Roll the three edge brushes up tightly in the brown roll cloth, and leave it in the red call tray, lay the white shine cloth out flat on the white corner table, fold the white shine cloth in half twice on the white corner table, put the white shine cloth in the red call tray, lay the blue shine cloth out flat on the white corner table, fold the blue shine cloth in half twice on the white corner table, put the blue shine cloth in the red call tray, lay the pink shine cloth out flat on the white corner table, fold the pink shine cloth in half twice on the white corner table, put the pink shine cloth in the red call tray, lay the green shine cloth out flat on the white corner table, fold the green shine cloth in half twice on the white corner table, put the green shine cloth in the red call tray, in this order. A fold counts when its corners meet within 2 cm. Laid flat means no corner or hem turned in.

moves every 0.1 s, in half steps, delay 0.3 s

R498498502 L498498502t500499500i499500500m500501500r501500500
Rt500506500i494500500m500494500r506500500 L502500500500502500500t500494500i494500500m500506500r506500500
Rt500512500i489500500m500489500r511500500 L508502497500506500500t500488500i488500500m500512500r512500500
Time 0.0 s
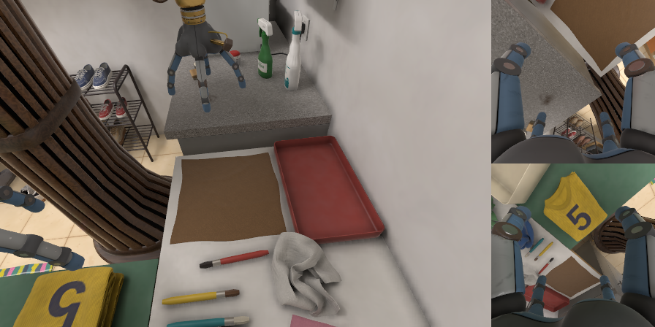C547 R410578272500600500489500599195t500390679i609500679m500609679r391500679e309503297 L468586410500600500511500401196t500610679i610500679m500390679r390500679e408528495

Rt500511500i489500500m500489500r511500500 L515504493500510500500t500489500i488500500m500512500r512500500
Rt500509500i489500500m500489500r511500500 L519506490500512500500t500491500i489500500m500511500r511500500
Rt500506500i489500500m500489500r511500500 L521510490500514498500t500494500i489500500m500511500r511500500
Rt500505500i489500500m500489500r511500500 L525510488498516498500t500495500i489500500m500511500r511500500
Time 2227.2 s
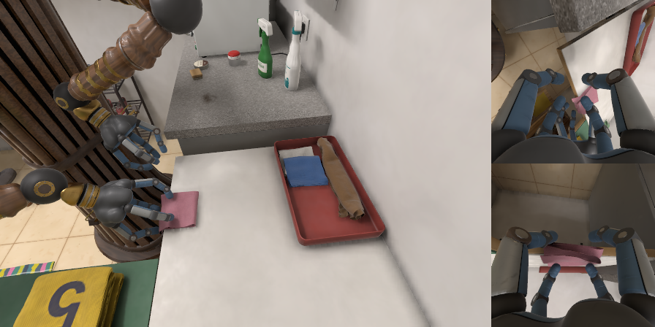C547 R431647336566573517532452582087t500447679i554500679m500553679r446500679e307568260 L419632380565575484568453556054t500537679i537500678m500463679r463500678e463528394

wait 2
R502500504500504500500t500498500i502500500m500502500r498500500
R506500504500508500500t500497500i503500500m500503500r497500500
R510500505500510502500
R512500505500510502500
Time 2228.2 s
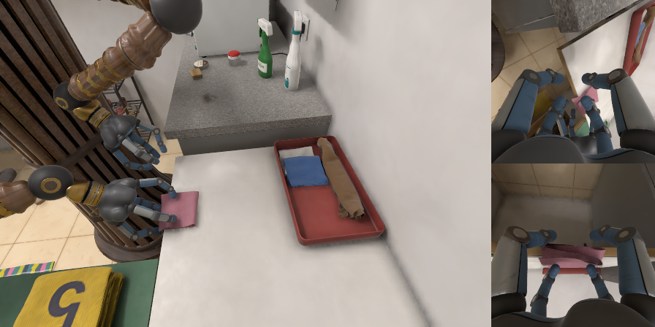C547 R434648336567573513538451579093t500444679i556500679m500556679r443500679e308576264 L419632380565575484568453556054t500537679i537500678m500463679r463500678e463528394

R514498505
R510498503500502498500t500501500i499500500m500499500r502500500
R502496504t500505499i494500499m500494499r507500499
Rt500509498i488500497m500488497r513500497
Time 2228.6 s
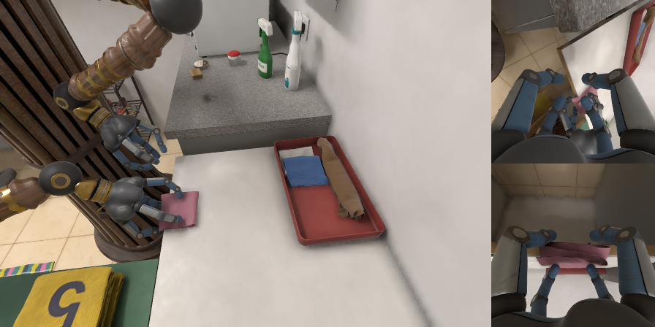C547 R438648337567574509542452577093t500444679i556500679m500556679r443500679e312580266 L419632380565575484568453556054t500537679i537500678m500463679r463500678e463528394

R496496502t500515496i479500494m500479494r521500494
R496496500t500519494i473500491m500473491r527500491
R496494500t500516495i479501493m500480493r520500493
R498494502t500509498i491501498m500493499r507500498
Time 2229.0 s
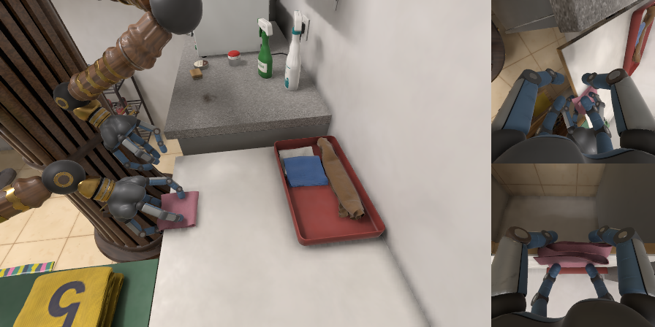C547 R439648337568573509542451577079t500450678i548500677m500548677r452500678e311581266 L419632380565575484568453556054t500537679i537500678m500463679r463500678e463528393

R498494504500500500500t500502501i496502500m501504504r497499503e507492493
R498494502t500498502i501502501m501509505r491499505e511484485
R498494502t500499502i500502501m501507504r493499504e511486487
R498494504t500501501i499502500m500503502r497500502
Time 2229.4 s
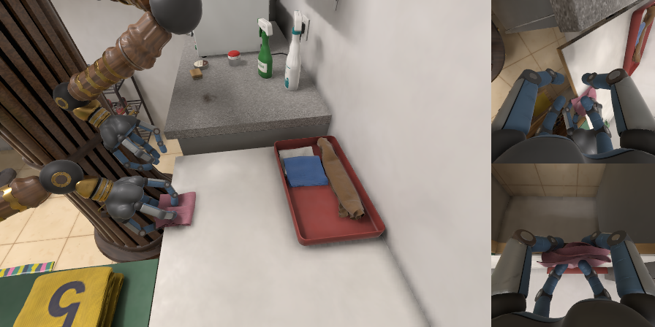C547 R438648337568573508543452576048t500462675i537498675m499529672r470501672e311580266 L419632380565575484568453556054t500537679i537500678m500463679r463500678e463528394

R498494502
R496494502i497502499m500498500r502500500
R496494502t500503500i496502499
R496492502i495502499r502500500
